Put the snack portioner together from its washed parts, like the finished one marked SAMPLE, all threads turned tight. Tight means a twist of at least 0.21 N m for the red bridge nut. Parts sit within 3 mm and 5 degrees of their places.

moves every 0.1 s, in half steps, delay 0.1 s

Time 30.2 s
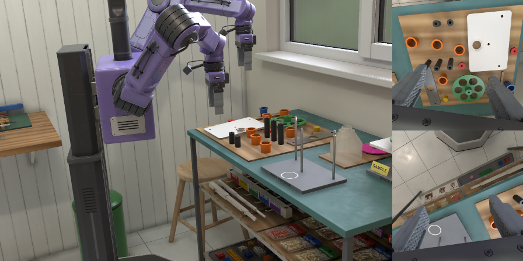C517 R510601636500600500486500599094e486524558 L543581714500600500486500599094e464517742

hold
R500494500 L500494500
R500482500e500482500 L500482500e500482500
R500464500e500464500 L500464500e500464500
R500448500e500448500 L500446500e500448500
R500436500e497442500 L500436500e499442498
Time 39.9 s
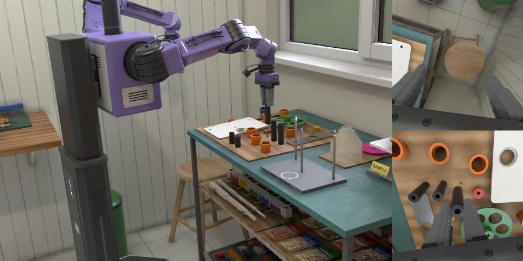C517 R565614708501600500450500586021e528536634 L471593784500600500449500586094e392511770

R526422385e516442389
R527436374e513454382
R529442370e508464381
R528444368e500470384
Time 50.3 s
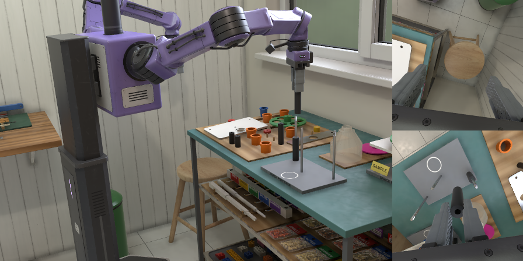C517 R578588622500600501495499600021e518529565 L471593784500600500449500586094e392511770

R510526419498514501500
R505520452
hold
hold
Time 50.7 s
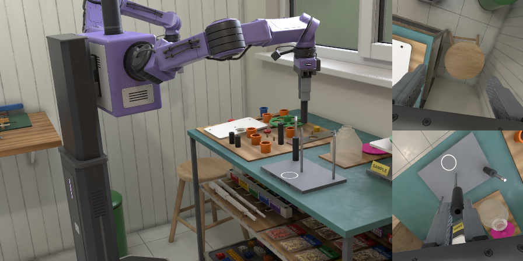C517 R579591614500600500499500600021e516534559 L471593784500600500449500586094e392511770

hold
hold
R493506497
R489512498500500497500
R487518499
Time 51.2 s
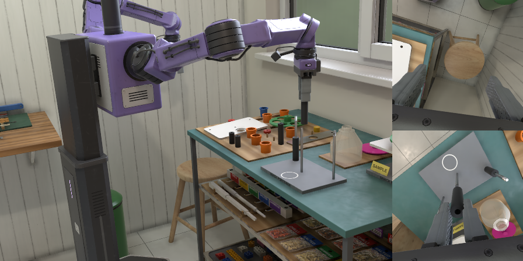C517 R578592614500600500499500600021e515534558 L471593784500600500449500586094e392511770

R490518500
R494518499
R497516500
hold
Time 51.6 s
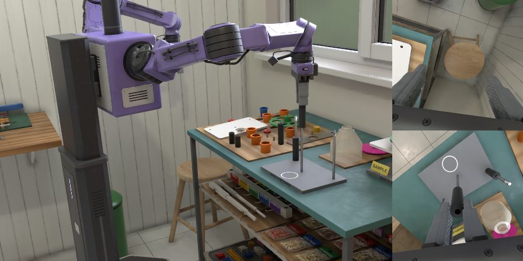C517 R577595613501600500499500600021e515536557 L471593784500600500449500586094e392511770

R500506500
hold
hold
hold
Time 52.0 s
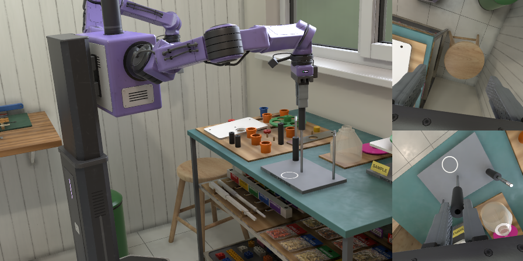C517 R577596613501600500499500600021e515536557 L471593784500600500449500586094e392511770

R500522500
R500546500
R499570498
R499580498
R499586498
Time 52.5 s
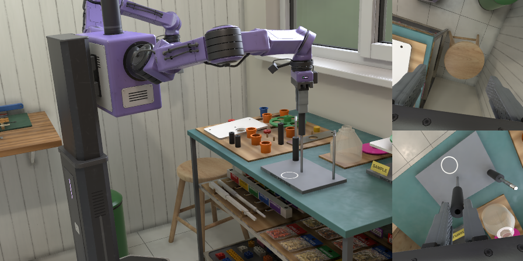C517 R577604614501600500499500600021e516538557 L471593784500600500449500586094e392511770

R500588500e512522506
R500590500
R500588500
R500584500
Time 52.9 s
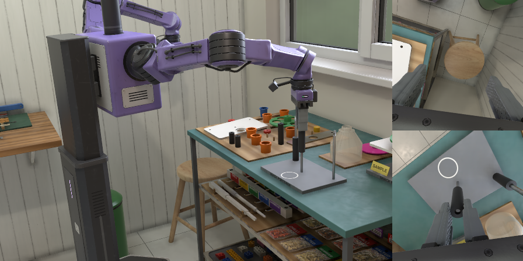C517 R577619614500600500499500600021e518541559 L471593784500600500449500586094e392511770

R499574498
R499558498
R500540500500500500511
R500522500
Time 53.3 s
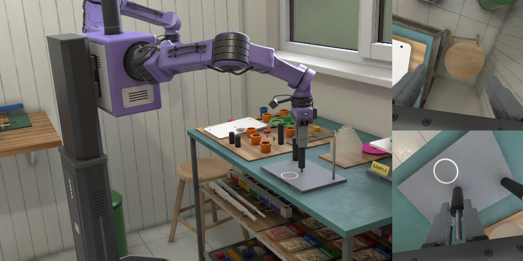C517 R577631613501600500499500600023e520542561 L471593784500600500449500586094e392511770

hold
hold
hold
hold
R500476500
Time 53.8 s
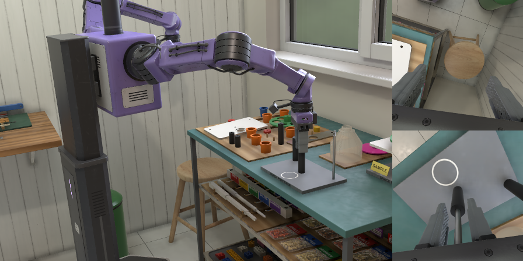C517 R577633613501600500499500600032e521542562 L471593784500600500449500586094e392511770

R500448503500500500506
R500414507
R499394516e486484488
R498392538
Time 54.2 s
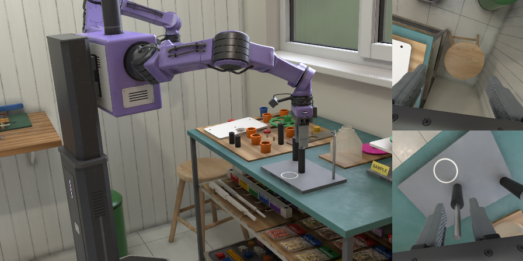C517 R577624614501600500499500600038e519540560 L471593784500600500449500586094e392511770

R496406567
R498436596
R497462618
R495484630
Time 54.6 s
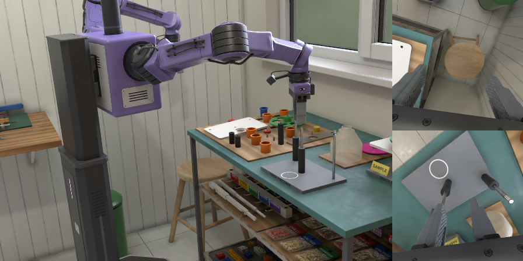C517 R577609628501600500500500600038e522532568 L471593783500600500449500586094e392511769

R495494632e541470601
R495508632e539484605
R495522630e536496607
R494538628e533508610
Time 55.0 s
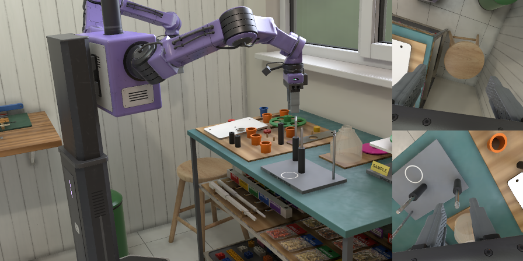C517 R576609650500600499499501600038e529528586 L471593784500600500449500586094e392511769

R496550624
R495560620
R496564617
R496564617
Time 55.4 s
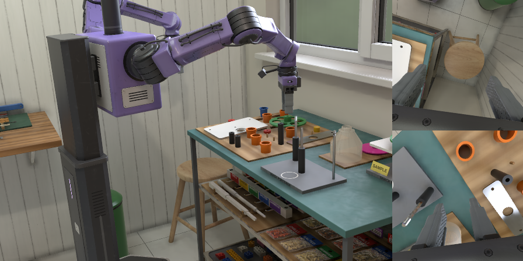C517 R575616668500600499499501600038e533532605 L471593784500600500449500586094e392511769

R495560612e506554607
R498552596
R498540573
R499526543
